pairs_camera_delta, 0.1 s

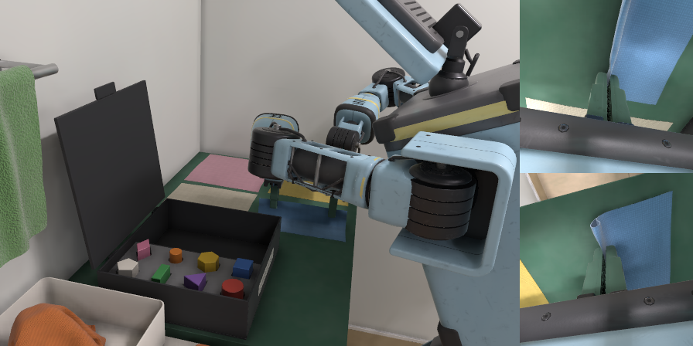R 200 109 1262, -7 91 40, -22 38 -90, 2. L 40 85 1292, -6 92 40, -21 38 -90, 2. Base. Camera 629, 6 -91 -40

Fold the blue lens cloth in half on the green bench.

R: position x=+3 y=+4 z=+14 rotation rx=+0.0 ry=+0.0 rz=+0.1 grip=+3 | L: position x=+2 y=+3 z=+13 rotation rx=+0.1 ry=+0.0 rz=+0.1 grip=-2 | base forward=+0 left=+0 turn_left=+0.0
